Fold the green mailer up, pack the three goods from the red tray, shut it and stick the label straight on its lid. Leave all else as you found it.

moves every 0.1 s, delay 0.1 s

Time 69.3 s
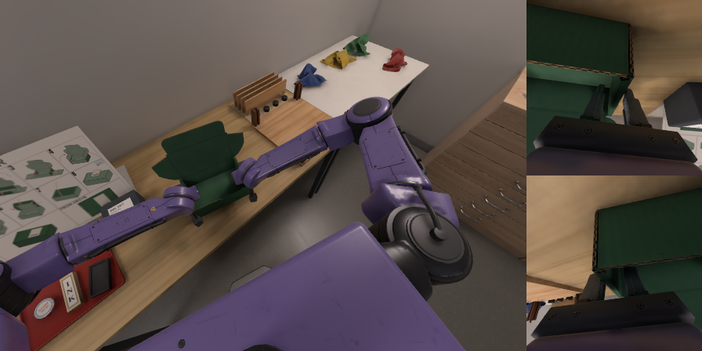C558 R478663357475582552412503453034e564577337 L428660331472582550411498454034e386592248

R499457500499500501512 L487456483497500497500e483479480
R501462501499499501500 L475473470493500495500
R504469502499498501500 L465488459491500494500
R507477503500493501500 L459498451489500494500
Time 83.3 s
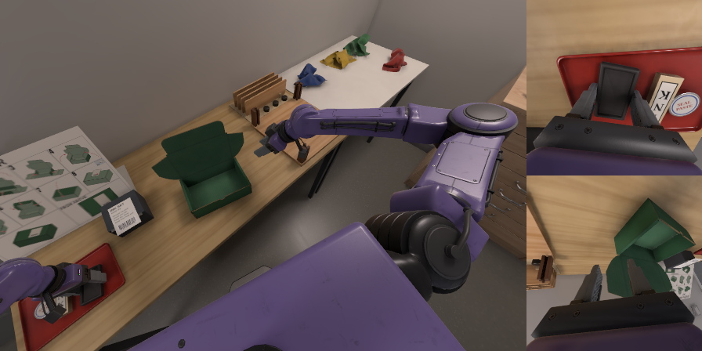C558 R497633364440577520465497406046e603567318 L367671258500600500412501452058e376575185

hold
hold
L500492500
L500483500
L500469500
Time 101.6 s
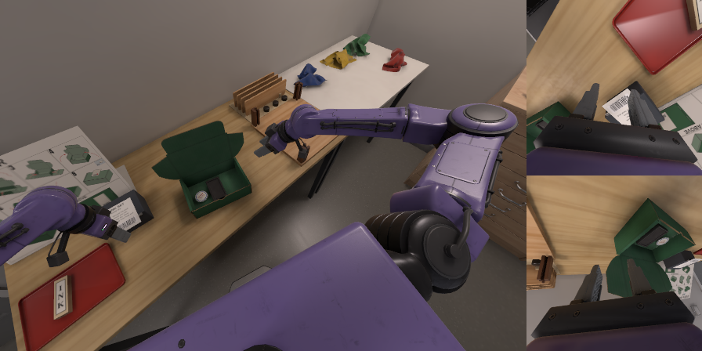C558 R497633364439577520465497406046e603567318 L389645286500600500401500517052e371573208

L453501456500477500500
L454501457500476500500
L454501457500476500500
L454501457499476500500
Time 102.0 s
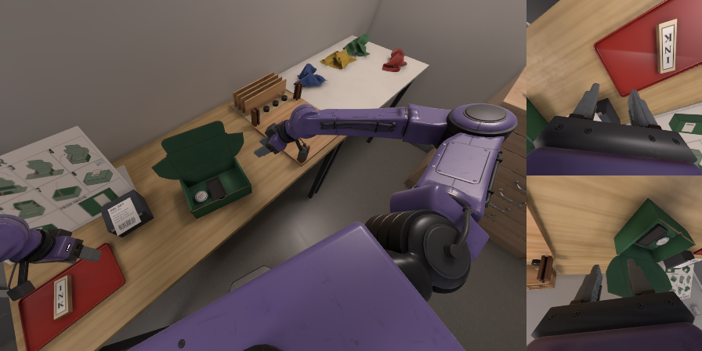C558 R497633364439577520465497406046e604567318 L373646271501600501401501488052e374573191

L456501459499477500500
L459502462499478501500
L467504469499480501500
L474509476499483501500
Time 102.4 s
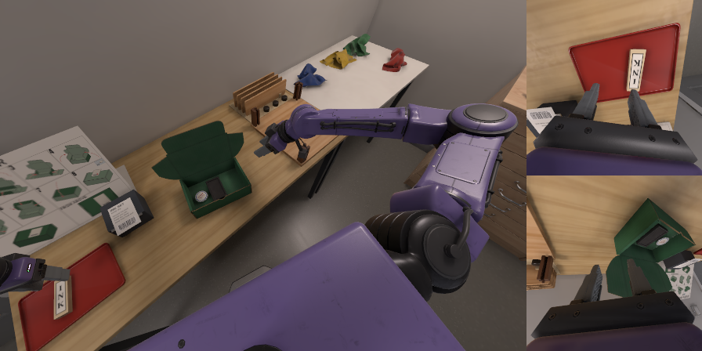C558 R497633364439577520465497406046e604567318 L358646257500600500408501461052e378573179

L479521481500488500500
L482534484
L488541488
L494538494
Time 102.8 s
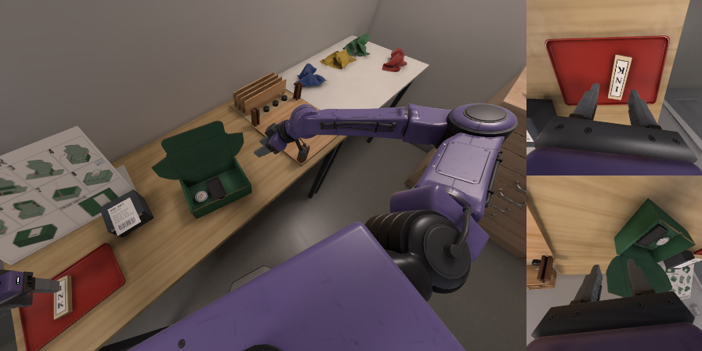C558 R497633364439577520465497406046e603567318 L350654250501600500414501449052e379573176

L499526498
hold
hold
hold
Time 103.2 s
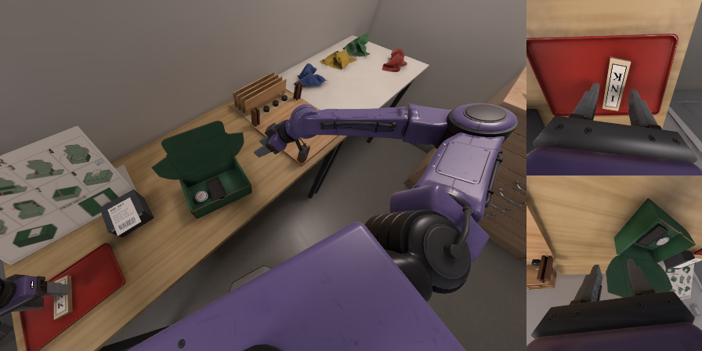C558 R497633364440577520465497406046e604567318 L350663249501600500414500449052e378574178

hold
L500505501
L500511501
L501515501
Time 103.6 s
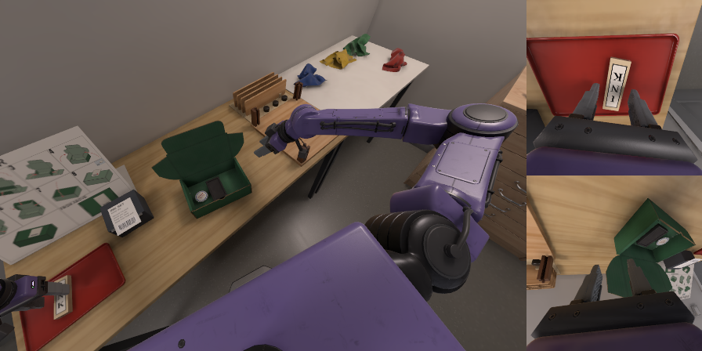C558 R497633364440577520465497406046e603567318 L350663250500600500414500449052e378574179

L501516501
L501516500
L500515500
L500511500
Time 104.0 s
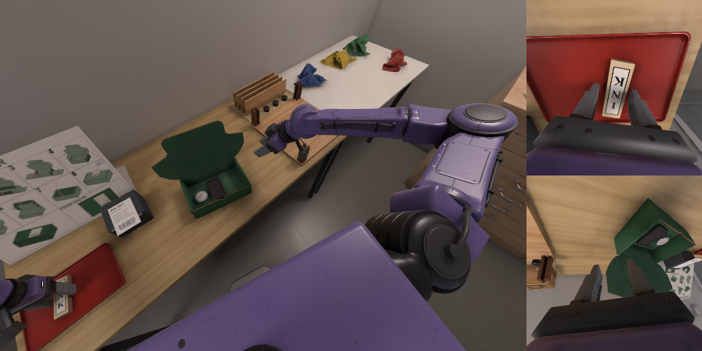C558 R497633364440577520465497406046e604567318 L350669250500600500414500449052e377574181

hold
hold
L500499500500500500495
hold
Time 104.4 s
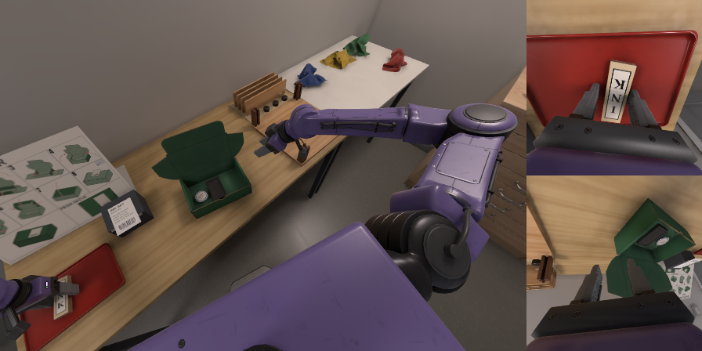C558 R497633364440577520465497406046e604567318 L350671250500600500414500449051e377575182

L500499500500500500495
hold
L500500500500500500495
hold
